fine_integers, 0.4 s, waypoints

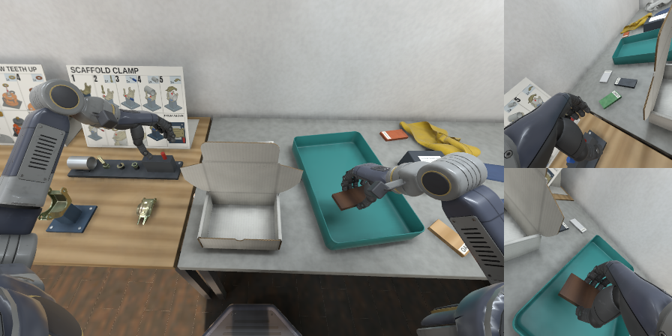R 415 -278 122, -6 3 -100, 96 28 -5, 45, tips 15 18 124, 21 77 125, 4 78 125, -13 77 122, -28 74 109. L 542 262 187, -7 -17 -98, -81 58 -5, 64, tips 15 -8 125, 21 -86 125, 4 -86 125, -12 -87 122, -27 -89 109. Base. Head 0 50. Camera 109 0 613, 64 0 -77, 0 -100 0
41495,-27753,12164,-18424,-24657,169,4461,1524,1782,12426,2126,7713,12543,429,7773,12483,-1262,7722,12174,-2782,7363,10922,54208,26209,18660,13609,-26723,1826,6363,1510,-773,12466,2091,-8645,12535,412,-8626,12537,-1242,-8684,12164,-2749,-8871,10896,0,0,0,-13,8787

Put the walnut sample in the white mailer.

36326,-12584,11556,-19230,-23845,1265,3009,1723,4283,11826,2089,6078,12241,460,7322,12382,-1192,7309,12070,-2775,7348,10921,60084,14770,10436,13722,-26655,1821,6374,1523,-756,12468,2090,-8604,12539,411,-8651,12534,-1244,-8701,12162,-2770,-8876,10904,-8,8,-3,-11,8787
